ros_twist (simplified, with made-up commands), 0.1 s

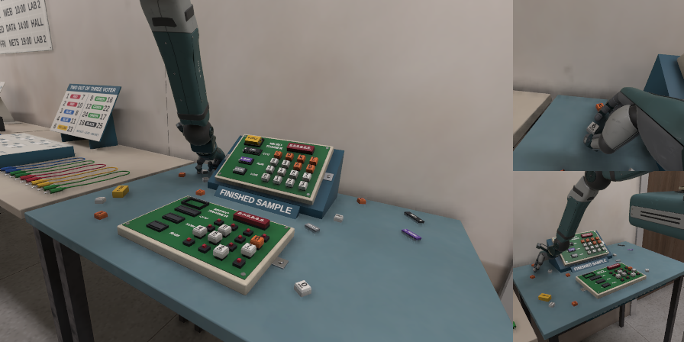R 690 338 14, 13 57 -81, 98 -22 0, 18, tips 15 24 124, 16 70 125, 7 43 74. Base. Camera 63 -249 272, 82 50 -29, 53 -85 5

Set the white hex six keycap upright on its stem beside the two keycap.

twist: {linear: {x: 0.000, y: 0.000, z: 0.000}, angular: {x: -0.33, y: 0.05, z: 0.22}}
gripper: {position: 0.013}
thumb: {thumb_x: 0.000, thumb_y: 0.000, thumb_z: 0.000}
index: {index_x: 0.000, index_y: 0.000, index_z: 0.000}
middle: {middle_x: 0.000, middle_y: 0.000, middle_z: 0.000}
cmd_vel: {linear: {x: 0.000, y: 0.000}, angular: {z: 0.00}}
